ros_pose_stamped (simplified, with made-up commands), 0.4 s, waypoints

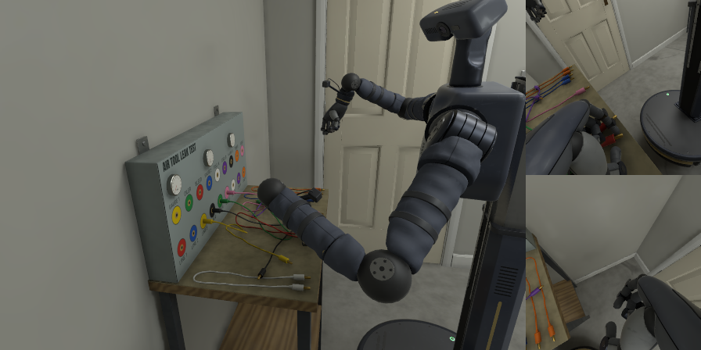R 466 -302 1050, -8 52 -85, 70 -58 -42, 11, tips 17 28 106, 17 66 108, 6 43 74, -10 40 66, -22 39 60. L 383 232 873, -28 1 -96, 5 100 -1, 11, tips 17 -28 106, 20 -67 125, 7 -43 75, -10 -40 66, -22 -39 60. Base. Camera 170 988 1369, 40 -85 -35, -91 -41 -5
right_pose: {position: {x: 0.4659, y: -0.3021, z: 1.0501}, orientation: {x: -0.887, y: -0.375, z: -0.066, w: 0.263}}
right_gripper: {position: 0.0110}
right_thumb: {thumb_x: 0.0175, thumb_y: 0.0285, thumb_z: 0.1065}
right_index: {index_x: 0.0175, index_y: 0.0655, index_z: 0.1077}
right_middle: {middle_x: 0.0064, middle_y: 0.0434, middle_z: 0.0741}
right_ring: {ring_x: -0.0096, ring_y: 0.0401, ring_z: 0.0664}
right_little: {little_x: -0.0216, little_y: 0.0388, little_z: 0.0596}
left_pose: {position: {x: 0.3826, y: 0.2321, z: 0.8733}, orientation: {x: -0.024, y: -0.990, z: 0.000, w: 0.142}}
left_gripper: {position: 0.0114}
left_thumb: {thumb_x: 0.0174, thumb_y: -0.0285, thumb_z: 0.1064}
left_index: {index_x: 0.0205, index_y: -0.0666, index_z: 0.1247}
left_middle: {middle_x: 0.0067, middle_y: -0.0432, middle_z: 0.0749}
left_ring: {ring_x: -0.0100, ring_y: -0.0401, ring_z: 0.0664}
left_little: {little_x: -0.0215, little_y: -0.0391, little_z: 0.0596}
base: {forward: 0.0000, left: 0.0000, turn_left: 0.000}

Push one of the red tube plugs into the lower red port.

right_pose: {position: {x: 0.4663, y: -0.3024, z: 1.0499}, orientation: {x: -0.888, y: -0.370, z: -0.066, w: 0.264}}
right_gripper: {position: 0.0115}
right_thumb: {thumb_x: 0.0173, thumb_y: 0.0275, thumb_z: 0.1063}
right_index: {index_x: 0.0174, index_y: 0.0652, index_z: 0.1076}
right_middle: {middle_x: 0.0063, middle_y: 0.0433, middle_z: 0.0739}
right_little: {little_x: -0.0214, little_y: 0.0387, little_z: 0.0596}
left_pose: {position: {x: 0.3998, y: 0.2445, z: 0.8724}, orientation: {x: -0.124, y: -0.977, z: -0.019, w: 0.170}}
left_gripper: {position: 0.0105}
left_thumb: {thumb_x: 0.0177, thumb_y: -0.0267, thumb_z: 0.1072}
left_index: {index_x: 0.0217, index_y: -0.0673, index_z: 0.1257}
left_ring: {ring_x: -0.0100, ring_y: -0.0402, ring_z: 0.0669}
left_little: {little_x: -0.0209, little_y: -0.0394, little_z: 0.0584}
base: {forward: 0.0000, left: 0.0000, turn_left: -0.001}
